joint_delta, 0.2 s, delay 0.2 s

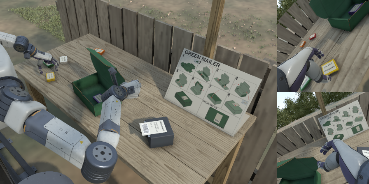R joints 53 64 -67 121 26 -35 121, 573 -155 197, 31 79 -53, 93 -37 0, 32, tips 15 23 125, 23 70 125, 6 70 125, -10 40 66, -21 38 59. L joints 83 104 -113 128 57 -30 22, 367 399 64, 0 0 -100, -96 27 0, 75, tips 15 -2 124, 23 -92 125, 6 -91 125, -10 -40 66, -22 -39 60. Torso joints 696. Base. Camera 28 -958 956, 46 61 -64, 80 -61 -1

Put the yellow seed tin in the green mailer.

Rt500500500i500500500m500501500r500500500l500500500 L493473453477424541558499t500500500i500500500m500500500r500500500l500500500
